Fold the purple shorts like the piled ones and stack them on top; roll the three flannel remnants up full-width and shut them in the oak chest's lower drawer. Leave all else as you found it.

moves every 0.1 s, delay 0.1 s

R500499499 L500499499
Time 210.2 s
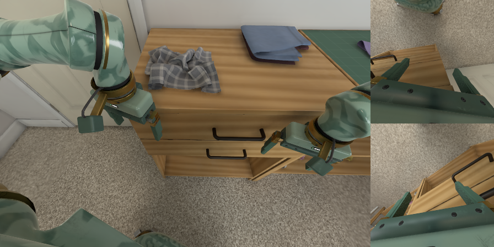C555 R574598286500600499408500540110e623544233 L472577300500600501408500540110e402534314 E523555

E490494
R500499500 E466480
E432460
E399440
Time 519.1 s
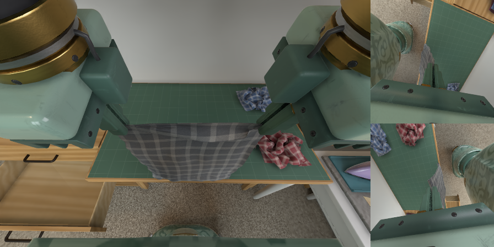C551 R532543282500597522499522403003e605490276 L478542282500597522501478597003e408497288 E500552

hold
hold
hold
hold
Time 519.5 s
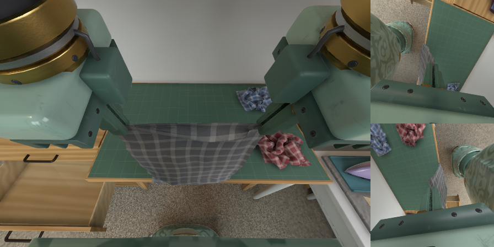C551 R532543282500597522499522403003e605490276 L478542282500597522501478597003e408497288 E500552

hold
hold
hold
hold
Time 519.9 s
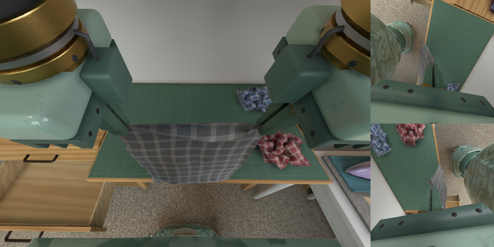C551 R532543282500597522499522403003e605490276 L478542282500597522501478597003e408497288 E500552

hold
hold
hold
R500515500498500499500 L500515500498500500500
R500530500497500499500 L500530500497500500500e501524516
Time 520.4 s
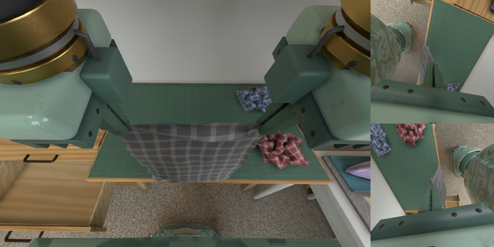C551 R532543282500597522499522403003e605490276 L478542282500597522501478597003e408497288 E500552

R500538502496500500500 L500537501496500500500
R501537502496500500500 L500537501496500500500
R501536500496500500500 L500536500496500500500
R499535502497500500500e498525519 L499536501497500500500
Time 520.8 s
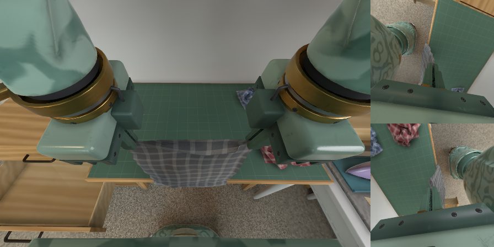C551 R532556282500599517500517401003e604497282 L478556282500599517501483599003e409507294 E500552

R500531511499500500500e500528517 L499532510499500499500
R501526521502500500500 L500526521502500499500
R501524526504500500500 L500523526503500500500
R501523527504500500500 L500522526504500500500
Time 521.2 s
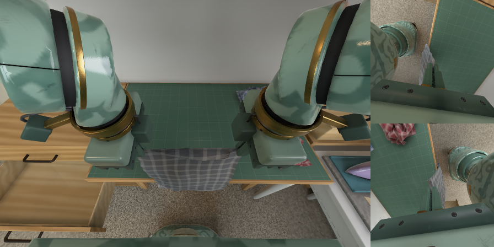C551 R532570286500599515500515401003e604508289 L478569287501599515501485599003e408519298 E500552

R501523527504500500500 L500523527504500500500e496530503
R500522527504500500500 L500523527504500500500e497531502
R500522527504500500500 L499523527504500500500
R501523528504500500500 L499523527505500500500
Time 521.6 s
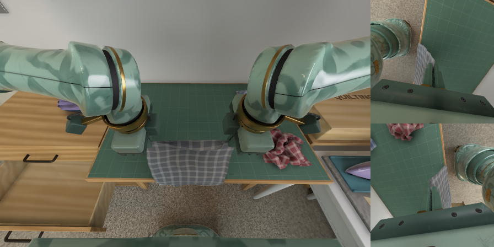C551 R532580297500598519500519402003e604518293 L478580298500598519501481598003e407532300 E500552

R501523528505500500500 L500522528505500500500
R501522528505500500500 L500522528504500500500
R501520528504500500500 L500521529504500500500
R501518530504500500500 L500519530504500500500
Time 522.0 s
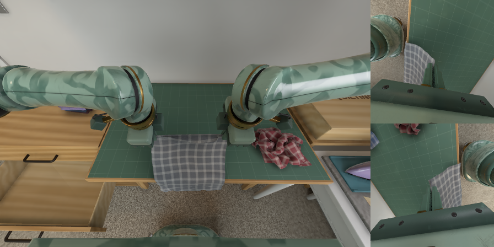C551 R532590309500597525500525403003e605528295 L478590309500597524501476597003e406543300 E500552

R501518531504501500500 L500518530504500500500e501525497
R500518531504501500500 L500517530504500500500
R500517531504500500500 L500517531504500500500
R501517531 L500517531504500500500
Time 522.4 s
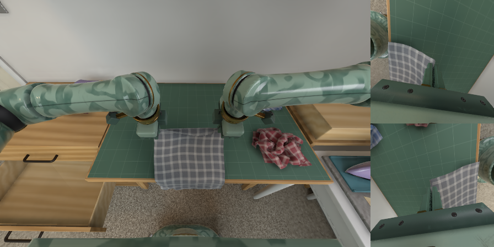C551 R532598321500596529499529404003e604536296 L478598322500596528501472596003e406552298 E500552

R501517530503500500500 L500517531504500499500
R501517531504500500500 L500517531504500499500
R500517531504500500500 L500517531504500500500
R501517531504500500500 L500517531504500500500
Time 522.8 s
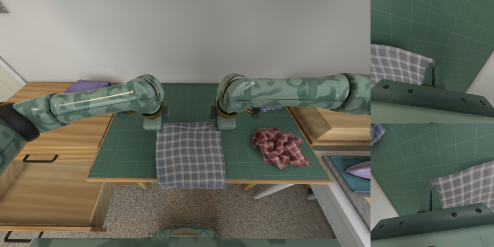C551 R532606334500595532500532405003e602543297 L478606334500595532500468595003e408560297 E500552

R501517531504500500500 L500517531504500500500
R500515531504500500500 L500516530504500500500
R501511529 L500512529
R501507526503500500500 L500508527503500499500
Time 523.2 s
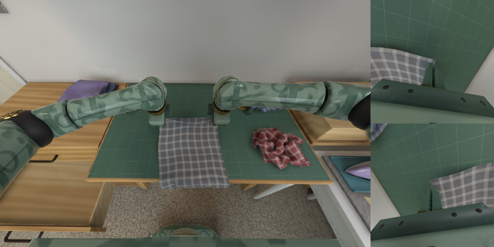C551 R532614346500593536500536407003e598549298 L478614346500593536501464593003e412565297 E500552

R501505525503500500500 L500505525
R500505524 L499504524503500500500
R501505524502500500500 L500504525
R501504525503500500500 L500505525502500500500
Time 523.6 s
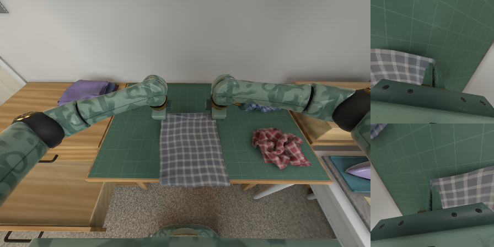C551 R533618356500593538500538407003e594552299 L478617357500592539501461592003e416567298 E500552

R501504525 L500504525502500500500
R500504525502501500500 L499504525503500500500
R500504525502501500500 L499504525
R501504523504500500500 L500504523503500500500
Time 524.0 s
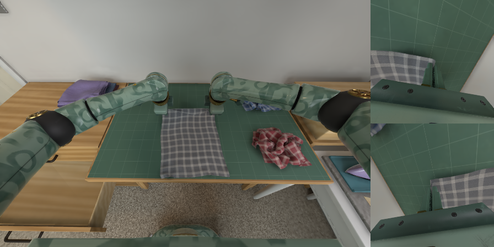C551 R533621366500592540500540408003e589554301 L478620367500591540501460591003e422567299 E500552

R501502510508500500500 L500502510508500500500
R501499496513500500500 L500500496513500500500
R501497488516500500500 L499498487516500500500
R501498487515500500500 L500497487515500499500
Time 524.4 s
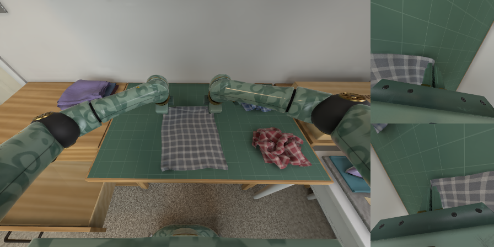C551 R533622370500587549500549413003e589557300 L478622371500587549501451587003e422569298 E500552

R500499492510500500500 L500499492510500499500
hold
hold
hold
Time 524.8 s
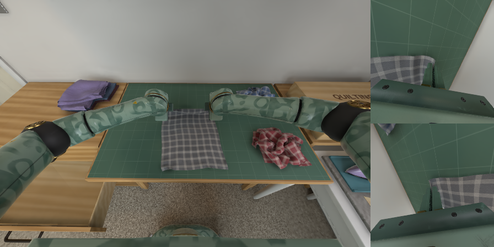C551 R533622367500579561500561421003e593559298 L478622368501579562500438579003e417573295 E500552

L500499499
hold
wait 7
R501502496505501500500 L500501496505500500500
R501504493510501500500 L500504493510500500500
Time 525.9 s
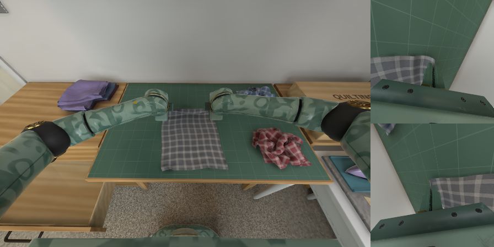C551 R533622367500579561500561421003e593559298 L478622368501579561500439579003e417573295 E500552

R501505491512500500500 L500505491512500500500
R500504492512500499500 L499504491512500500500
R501506493510500499500 L500506493509500500500
R500507495507500500500 L500507495507500500500
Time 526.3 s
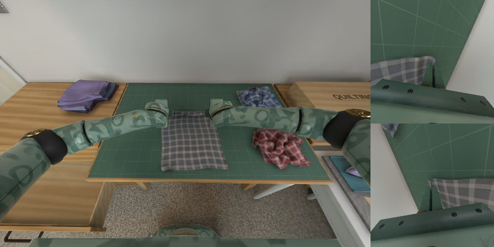C551 R533624364500569572500572431003e596564295 L478623365501569573500427569003e414577292 E500552

R501507496505500500500 L500507496505500501500
R500507496504500500500 L499507496505500500500
R500504497503500500500 L499504497503500500500
hold
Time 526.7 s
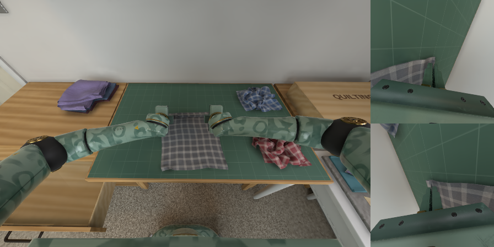C551 R533627362500563578500578437003e596568293 L478626363501562578501422562003e414581289 E500552

hold
hold
R500499497 L500500497
R500500495e501499500 L500500495
Re501499500 L500500495
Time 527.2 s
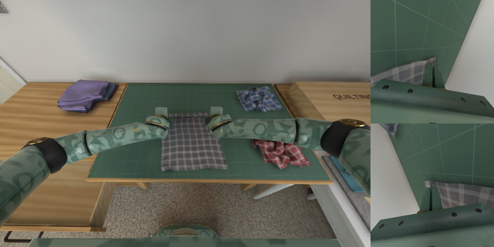C551 R533627362500562578500578438003e596569292 L478627362501562579501421562003e413581288 E500552

hold
hold
hold
R500498499501500500510 L500498500500500500510
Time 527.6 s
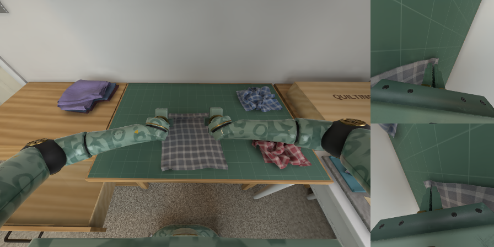C551 R533628361500562578500578438003e596568292 L478627361501562579501421562003e413582288 E500552

R502498499501500500509 L498497500
R510498499 L490497500
R519498499 L481498499
R524498499 L476499499
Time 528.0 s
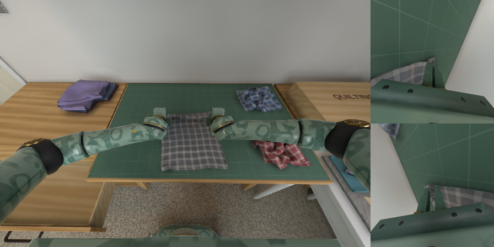C551 R535627361500562579500579438012e598568292 L476626361501562578501422562008e412581288 E500552

R523498499499500500504 L477499500500500500503
R514495500493500500500e509485501 L486495501494500500500e490487503
R504491501487500500504 L496491501488499500504
R499488502485500500500 L501488501485499500500
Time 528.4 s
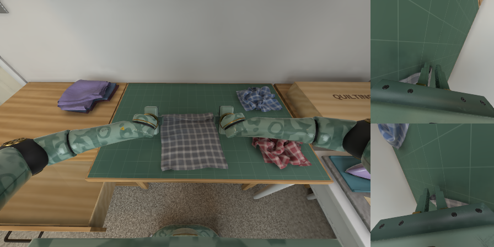C551 R543625361500566575500575434020e604565290 L468625362501566575501425566020e405578286 E500552

R497488501484500500504 L502489501484500500504
R497488501484500500500 L502488501483500500500
R497489501484500500500 L503488501483500500503
R493493501483500500500 L507493501484500501500
